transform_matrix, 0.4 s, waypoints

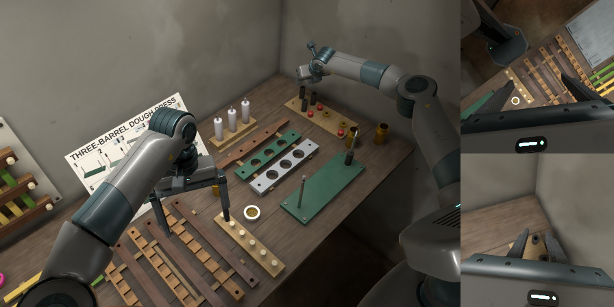R 915 -511 97, 57 -22 -79, -37 -93 0, 46. L 465 242 311, -19 7 -98, 32 95 0, 128. Base. Camera 63 366 997, 58 -33 -75, -55 -83 -6
right matrix: 0.739 -0.366 0.566 0.915 -0.291 -0.931 -0.222 -0.511 0.608 -0.001 -0.794 0.097; gripper: 0.046
left matrix: -0.927 0.323 -0.189 0.465 0.316 0.946 0.066 0.242 0.200 0.002 -0.980 0.311; gripper: 0.128
base: 0.000 0.000 0.000

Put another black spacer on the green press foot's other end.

right matrix: 0.739 -0.366 0.566 0.915 -0.291 -0.931 -0.222 -0.510 0.608 -0.001 -0.794 0.056
left matrix: -0.927 0.323 -0.189 0.465 0.316 0.946 0.066 0.242 0.200 0.001 -0.980 0.311
